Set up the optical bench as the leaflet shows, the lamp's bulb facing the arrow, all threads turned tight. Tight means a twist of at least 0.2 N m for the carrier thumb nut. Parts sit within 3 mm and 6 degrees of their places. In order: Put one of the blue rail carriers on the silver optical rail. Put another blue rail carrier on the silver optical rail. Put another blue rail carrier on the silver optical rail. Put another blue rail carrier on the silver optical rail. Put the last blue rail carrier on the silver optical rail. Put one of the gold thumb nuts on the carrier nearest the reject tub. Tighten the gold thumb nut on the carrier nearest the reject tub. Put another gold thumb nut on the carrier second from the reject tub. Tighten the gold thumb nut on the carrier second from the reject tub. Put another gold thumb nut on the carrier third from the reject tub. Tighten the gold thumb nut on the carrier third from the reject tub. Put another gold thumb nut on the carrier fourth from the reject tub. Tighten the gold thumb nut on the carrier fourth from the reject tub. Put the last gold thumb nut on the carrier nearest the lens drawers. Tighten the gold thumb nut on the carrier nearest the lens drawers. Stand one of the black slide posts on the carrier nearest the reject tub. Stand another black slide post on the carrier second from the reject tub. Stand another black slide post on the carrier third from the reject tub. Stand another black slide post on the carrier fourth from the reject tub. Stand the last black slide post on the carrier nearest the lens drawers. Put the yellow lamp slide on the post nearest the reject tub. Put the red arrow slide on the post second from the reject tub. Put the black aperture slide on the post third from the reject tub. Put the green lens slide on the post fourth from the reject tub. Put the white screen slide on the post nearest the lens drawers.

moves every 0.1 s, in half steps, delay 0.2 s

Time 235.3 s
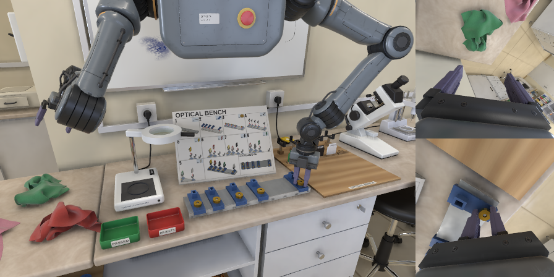C523 R584630450500600499573500432026e643509462 L351578471444582492435450443094e422539395

R501500502501616498500
R501500502500614500500
R501500502500614500500
R501500502500614500500
R501500502500614500500
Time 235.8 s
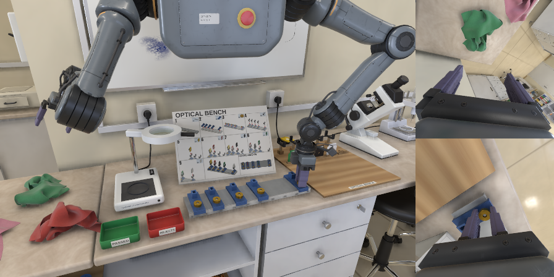C523 R584631450500600500473500404026e644508457 L351578471444582492435450443094e422539395

R501500502500616500500
R501500502500616500500
R501500502500614500500
R501500502500614500500
R501500502500614500500e498498485
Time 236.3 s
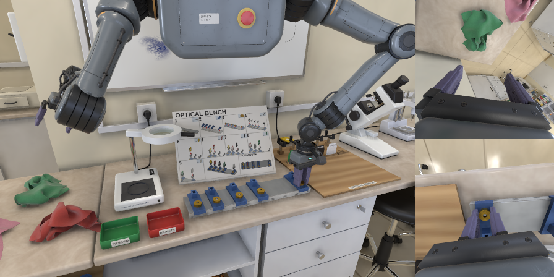C523 R584631450500600500402500480026e643508452 L351578471444582492435450443094e422539395

R501500502500614500500
R502500501500616500500
R500500500500618500500
R498500499500616500500
R498500499500612500500
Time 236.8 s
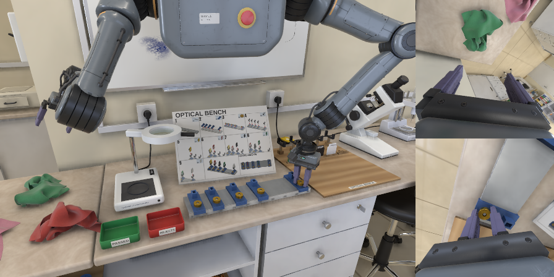C523 R584631451500600500438500578027e642507446 L351578471444582492435450443094e422539395

R498500501500600500500
R498500501500578500500e494498477
R499500502500546500500
hold
hold
